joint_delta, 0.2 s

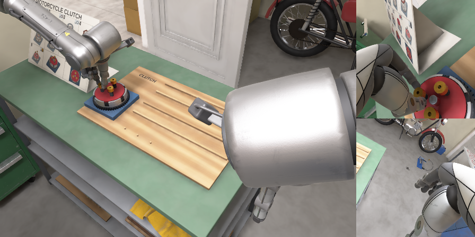R joints 81 93 -57 115 -93 75 -135, 535 -318 304, 0 0 -100, 100 0 0, 104, tips 9 -10 133, 25 112 135, 7 113 135, -11 113 131. L joints 89 67 -98 123 82 -103 168, 557 343 93, 0 0 -100, 10 -100 0, 8, tips 15 -32 134, 17 -65 136, 7 -47 80, -11 -44 71. Torso joints 587. Camera 283 -392 659, 45 55 -71, 76 -65 -2

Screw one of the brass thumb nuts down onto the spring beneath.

R501500500500501501500500 L490549473576342559327492t501484495i503516494m500500496r500500498 T499
